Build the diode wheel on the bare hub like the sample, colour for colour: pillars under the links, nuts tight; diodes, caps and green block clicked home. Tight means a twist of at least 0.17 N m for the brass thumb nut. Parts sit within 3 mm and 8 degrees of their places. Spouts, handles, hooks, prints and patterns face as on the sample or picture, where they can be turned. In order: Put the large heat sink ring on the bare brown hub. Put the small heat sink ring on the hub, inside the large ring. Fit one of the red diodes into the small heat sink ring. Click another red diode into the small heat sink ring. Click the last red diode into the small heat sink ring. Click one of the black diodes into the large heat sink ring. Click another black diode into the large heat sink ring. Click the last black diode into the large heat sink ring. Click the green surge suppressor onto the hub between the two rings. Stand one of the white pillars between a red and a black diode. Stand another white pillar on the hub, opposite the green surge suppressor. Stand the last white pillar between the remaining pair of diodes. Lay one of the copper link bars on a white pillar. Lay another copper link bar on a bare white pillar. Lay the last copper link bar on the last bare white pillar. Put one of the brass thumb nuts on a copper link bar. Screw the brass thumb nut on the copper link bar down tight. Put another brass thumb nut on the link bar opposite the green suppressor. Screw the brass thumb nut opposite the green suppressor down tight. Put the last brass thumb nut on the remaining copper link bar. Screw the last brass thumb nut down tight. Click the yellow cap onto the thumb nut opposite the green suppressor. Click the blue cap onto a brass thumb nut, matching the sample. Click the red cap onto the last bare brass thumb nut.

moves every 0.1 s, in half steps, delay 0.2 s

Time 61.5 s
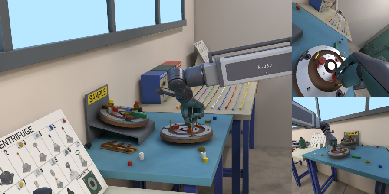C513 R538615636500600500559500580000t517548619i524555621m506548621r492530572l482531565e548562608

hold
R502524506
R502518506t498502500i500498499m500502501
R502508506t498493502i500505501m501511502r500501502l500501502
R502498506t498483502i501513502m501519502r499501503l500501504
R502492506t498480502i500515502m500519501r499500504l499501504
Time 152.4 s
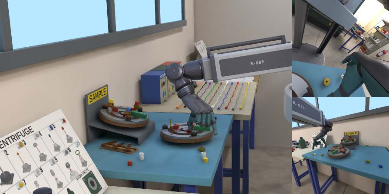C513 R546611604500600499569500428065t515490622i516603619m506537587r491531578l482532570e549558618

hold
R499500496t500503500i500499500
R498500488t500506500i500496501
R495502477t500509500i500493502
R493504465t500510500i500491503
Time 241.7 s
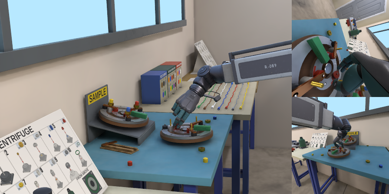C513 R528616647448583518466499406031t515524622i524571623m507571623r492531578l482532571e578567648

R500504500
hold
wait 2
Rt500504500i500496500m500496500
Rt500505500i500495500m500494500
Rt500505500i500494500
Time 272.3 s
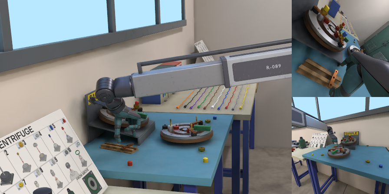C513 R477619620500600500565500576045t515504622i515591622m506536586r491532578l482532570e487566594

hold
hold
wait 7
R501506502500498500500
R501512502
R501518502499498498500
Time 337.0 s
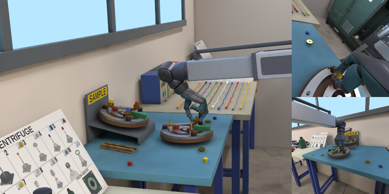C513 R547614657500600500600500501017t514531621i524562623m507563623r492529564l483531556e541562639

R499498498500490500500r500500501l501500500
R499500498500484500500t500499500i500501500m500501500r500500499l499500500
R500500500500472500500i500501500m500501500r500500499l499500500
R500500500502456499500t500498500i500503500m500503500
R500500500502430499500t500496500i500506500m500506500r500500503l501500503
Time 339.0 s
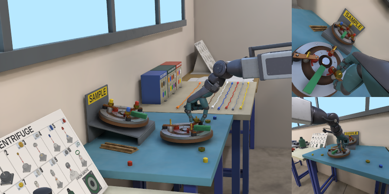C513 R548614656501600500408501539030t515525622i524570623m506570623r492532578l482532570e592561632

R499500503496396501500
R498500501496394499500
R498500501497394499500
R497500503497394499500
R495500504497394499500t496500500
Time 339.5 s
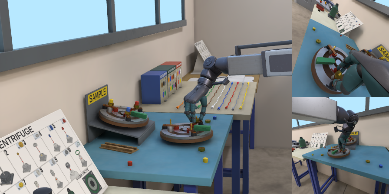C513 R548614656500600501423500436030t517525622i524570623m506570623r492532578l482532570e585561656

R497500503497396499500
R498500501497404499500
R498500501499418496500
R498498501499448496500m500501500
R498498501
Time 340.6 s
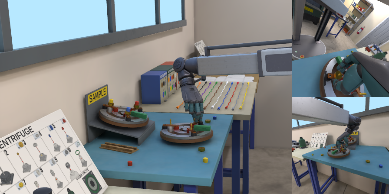C513 R547614657500600500522500402028t515526622i524569623m506570623r492532578l482532570e556562666

R500500500500514500500t500499500i500498500m500495500
R500500500500522500500i499500500m500495500
R498502501500538500500t501506498i499498499m500499499
R498502501500558500500t502516495i499493498m500496497r500499497l501500498
R500502500500582500500t503522492i498489497m499490495r500499496l501499496
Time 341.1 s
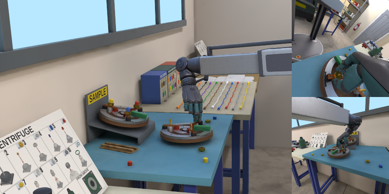C513 R547613657500600500512500401020t515528623i524563623m506563623r492532578l482532570e559561666

R500500500501598502500t502517494i498491498m499490496r500499496l502499496
R500500500501604502500t502519494i498490498r500499496l502499496
R498500501501608502500t503521493i498489497m500489496r500499496l502500496
R498500501501608502500t503523491i498488496m500488495r500499496l501499496
R500502500501606502500r500499496l501499496
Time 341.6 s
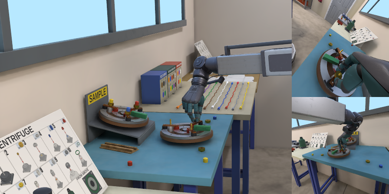C513 R547614656500600500445500416016t514531621i523561623m506563622r492531575l483531566e578561662

R500502500500606500500r500499496l500500497
R500500500502606499500i498488497r500499496l500500498
R500500500502604499500r500499496l500500498
R500502500502602499500r500499496l500501498
R500502500502598499500
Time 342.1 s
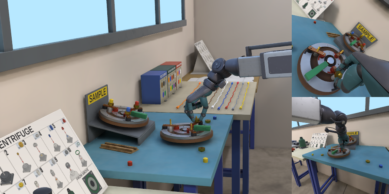C513 R547614656500600499401500513016t514532622i524562623m507564623r492529569l484530560e592561639

R500500500502598499500
R500502500501600497500t504522491m498486494r500500497
R500502500503604497500
R501500502503608497500
R501500502501608497500
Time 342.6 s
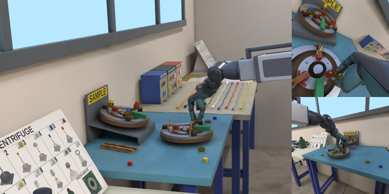C513 R547614656499600498444501583016t514532622i524561623m507564623r492528566l483531557e584561620

R500500500499608496500m500488495r499501498
R500500500499608496500
R500500500499606498500
R500500500499606498500
R500500500499598498500
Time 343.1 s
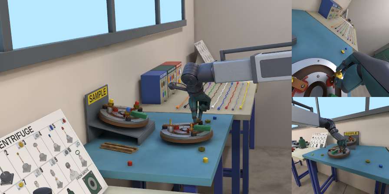C513 R547614657499600500550501586015t515531622i524561623m505562622r492528564l483531557e559561619

R500500500499586498500
R500500500497572499500
R500500500497558499500
R500500500499536498500
hold
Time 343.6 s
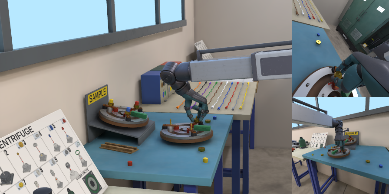C513 R547614657499600500598501518015t515531622i524561623m505562622r492529564l483531557e542562635

R500500500498502501500
hold
R499500498500500500500t503521492i498489497m500490496
Rt501510497i499495499m500496499r500500499l501500500
R499500498500498500500t500499500i500501500m500501500r500499500l500500499
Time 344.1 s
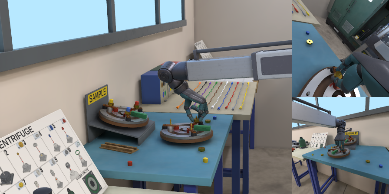C513 R547614657500600500600500501015t514531622i524561623m505562622r492529564l483531557e541562639

R500500500500496500500r499500500l500500501
R500500500500494500500r500501500l500500501
R500500500500492500500t500500499i500501500m500501500r500501500
R500500500500488500500t500499500i500502501m500502500
R500500500500476500500t500496500i499507500m500505500r500500502l500500502
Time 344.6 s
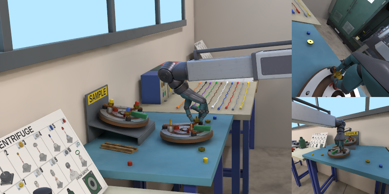C513 R547614657500600500600500504019t514529622i524562623m505564622r492529565l482531557e541562639

R498500501500460500500t500496500i499507500r500501507l500500506
R498500501500438500500t500498500i500504500m501503500l500500509
R500500500501416502500r500501503l500500505
R500500500501404502500r499501503l500500505
R500500500502402499500t500502500i500500499r499501503l500500505
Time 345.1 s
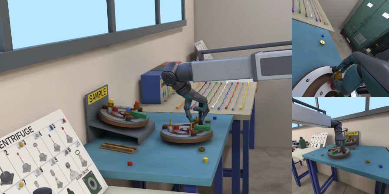C513 R547614656500600499591500542029t515525622i524569624m506569623r492530571l482531564e544562631

R500500500502402499500t498503500
R500500500501402502500r500501503l500501502
R500500500501402502500l501501502
R500500500501400502500m500501501r500500502
R500500500501400502500t500499500l500501502
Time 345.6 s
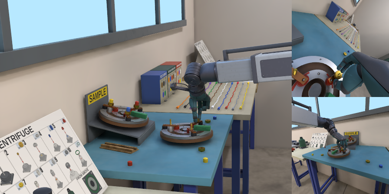C513 R547614656500600499520501598027t515527622i524569622m506569622r491531576l482531568e564561617

R500500500501402502500
R501500502501402502500l500501501
R501500502499402503500
R499500503499402503500
R497498505499402503500
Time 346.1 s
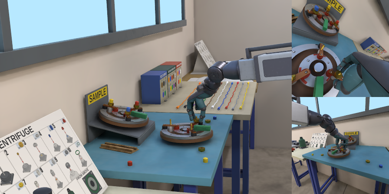C513 R548614656501600500433501574028t515526622i524569622m506569623r491531578l481532570e586561621

R499498503499410503500
R499498503497420503500
R499498503497448503500
R497500503499478503500
R497500499498496501500
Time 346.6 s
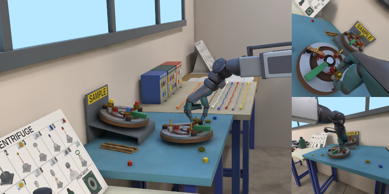C513 R547614657500600500400500502028t515526622i524569622m506569623r491531578l482532570e592561640

hold
Rt500502500i500503501m500498500
R498504501t500505500i500499501m500495500
R498506501t500506500i500497501m500494500
Rt500506500i500493500m500494500
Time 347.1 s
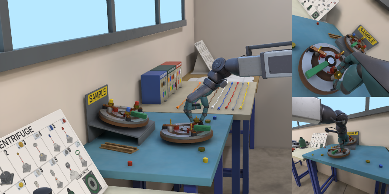C513 R547614656499600500400499497028t515527622i524571623m506568623r491531578l482532570e592561643

Rt500501500i500491499m500499500
Ri500492498
R498502501499498498500t500500499i500494499
Rt501512496i499496499m500492497r500500499l501500500
R501502502500502500500t503525491i498490498m500486495r500499496l501499497
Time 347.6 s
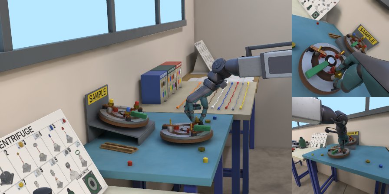C513 R547614656499600500400499497019t515530623i524562623m506565624r491531578l482532570e592561643

R500502500500510500500t505535483i497484495m499482492l502499496
R500500500500518500500i497483494m499481491r500499496
R498500501500528500500r500499496l502500496
R498500501500536500500r500499496l501499496
R498500501500538500500i497484495r500499496l501499496
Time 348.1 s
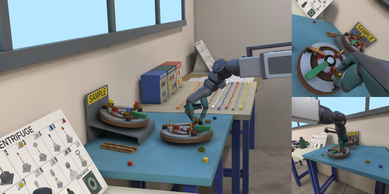C513 R547614656500600499400500507015t515532622i524561622m507564623r492530574l483531566e592561641

R498500501500540500500r500499496l501500496
R500500500502540499500r500499496l501500497
R500500500502538499500i496485495m496480491r500499496l501500497
R498500501500538500500r500499496l500500498
R499500503500540500500
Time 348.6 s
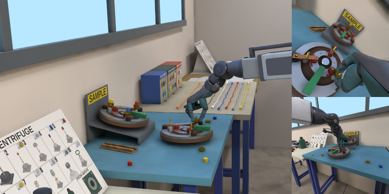C513 R547614656500600500409500542015t515533622i525561623m509564623r492529569l484530560e592561632

R499500503500540500500t506532483i497483494m502484492r500500497l500501499
R499500503500540500500
R499500503500540500500t505529486i496484495m502487494r500501497
R498500501500538500500t506532484i495483495m499484492
R498500501499538498500t507532483
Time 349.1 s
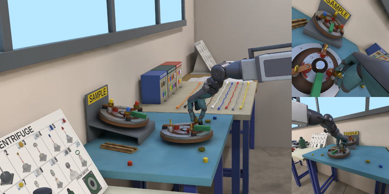C513 R547614657499600500431500573013t514533622i526561622m506562623r492528565l483531557e589561624

R499500503499540498500t506528487i496485495m500486493l501500500
R499500503500540500500t506523490i497488497m501488495
R501500502500540500500t506526488i496487496m500487494
R501500502500540500500t507530486i496485495m499485493
R499500503499540498500t508532483i496483494m500483492
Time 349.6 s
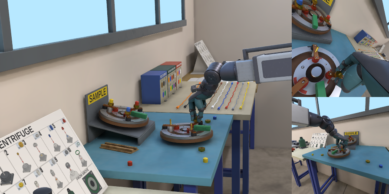C513 R547614656499600500458500591014t513532622i525560622m506562623r492529564l483531556e583561619

R501500502499540498500t508532483i496482494
R501500502500540500500m500483492
R501500502500540500500t510532483
R501500502499540498500
R501500502499528498500
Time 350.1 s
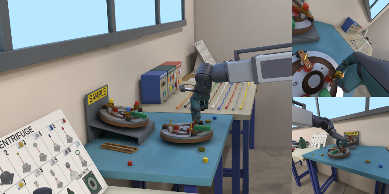C513 R547614656499600500495500600014t512533622i525561622m507563623r492529564l483531556e574561616

hold
R503500501498504501500
Rt512533483
Rt511530486i496484495m499484493
Rt505514495i498493498m499493497
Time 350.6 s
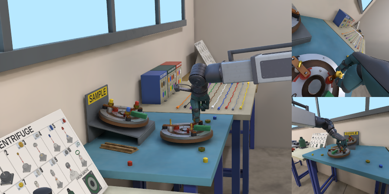C513 R547614656499600500515500599014t512533621i525561623m506563623r492529564l483531556e568561616

R501500502499498498500t499500500i500499500m500501500r500499500
R501500502499496498500t500499500i500501500r500499500
R503500501498496501500m501501500r500501500
R500500500498492501500t501500499i499501500m500501500r500501500
R500500500500486500500t500499499i500501500m500502500
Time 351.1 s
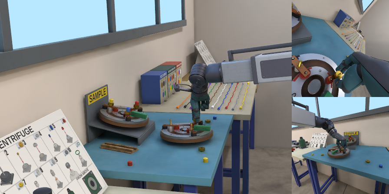C513 R547614657500600500513500599018t511530622i525563623m506564623r492528565l483531556e568561616

R500500500500474500500t501495500i500506500m500505500r500500502l500500502
R500500500500460500500t502494500i499508499r499501505l500499505
R500500500500436500500t503497500i499506499r499501506l499500507
R498500501498412501500i499501500l499501510
R501500502498402501500t501501500r500501503
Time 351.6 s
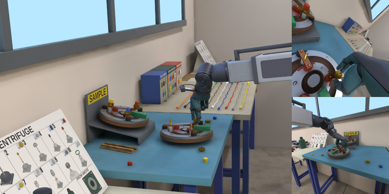C513 R547614657500600500493500600027t513526622i525568623m506568623r492529567l483531558e574561616

R501498502501402502500r500501503l500501506
R499498503501402502500i500499500r500501503
R499498503499400503500r499501503
R499498503499406503500r499500502l500501502
R496498501499416503500r500500502
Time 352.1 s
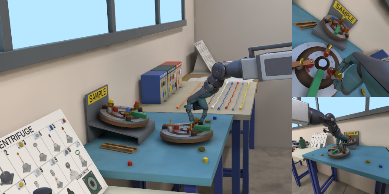C513 R548614656501600500413501550029t514526622i524569623m507569623r492531576l482531569e590561627

R496498501499438503500r500500501
R498498501498470501500
hold
hold
R498502501
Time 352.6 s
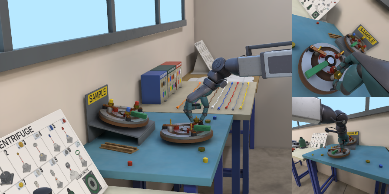C513 R547613657500600500400500497029t514526622i524569623m507569623r491531578l481532570e592561643

hold
R498502501
R496504501
hold
hold
hold
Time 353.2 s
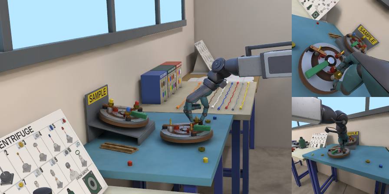C513 R547614657500600500400500497029t514526622i524569623m507569623r491531578l481532570e592561643

R500502500t501503500i500497500m500495499
R500504500500498500500t501504500i500495500m500494499
R498504501m500494500
R498502501500500500500t500503500i500495499m500495500
Rt500499500i500495499m500501500
Ri500499500m500499499
Rt501512496i499496499m499492497r500500498l501500499
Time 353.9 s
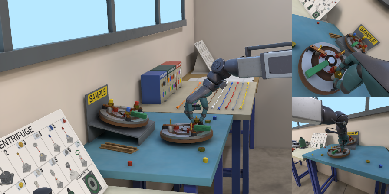C513 R547615657500600500400500497019t515529622i524564623m507563623r491531578l481532570e591562643

R498500501500502500500t502522492i498490497m499487495r500499496l502499496
R498500501500512500500t502519493m499489496r500499496
R498500501500520500500t502522491i498490497m500489495r500499496l502500496
R500500500500528500500t503522492r500499496l502500496
R499500503500534500500t504523491i498490497m500488495r500499496l501500496
R499500503500536500500t505521491m499488495r500499496l501499496
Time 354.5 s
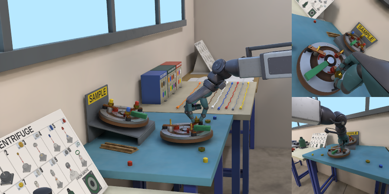C513 R547615656500600500400500505016t514531621i524562622m506561622r492530574l483531566e592562641

R498500501500536500500t506523491i498489497r500499496l500499496
R498500501500536500500t507526489i498487497m499486494r500499496l500500496
R498500501500536500500t509529487i498486496m499484493r500499496
R498500501502536499500t511530485i497486495m499483492r500500496
R498500501502536499500t512530485r500500496l501500499
